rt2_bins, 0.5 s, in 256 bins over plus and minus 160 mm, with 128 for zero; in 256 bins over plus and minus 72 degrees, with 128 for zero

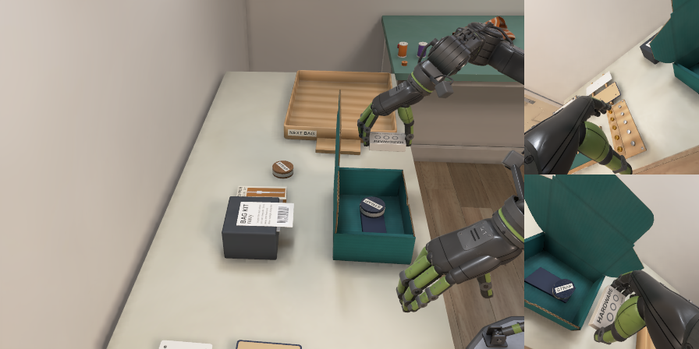R 510 -200 145, 0 0 -100, 99 -11 0, 75, tips 15 -1 125, 21 90 126, 4 90 126, -13 89 121, -28 87 109. L 510 271 181, 0 0 -100, -100 0 0, 96, tips 15 12 123, 21 -106 124, 4 -106 125, -13 -107 122, -28 -104 102. Base. Camera 738 767 748, 5 -81 -58, -100 -3 -4

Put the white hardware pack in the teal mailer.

0 140 223 128 128 128 130 95 128 128 128 128 128 128 128 128 128 128 128 128 128 128 128 128 128 128 128 128 128 0 128 128 128 128 128 128 128 128 128 128 128 128 128 128 128 128 128 128
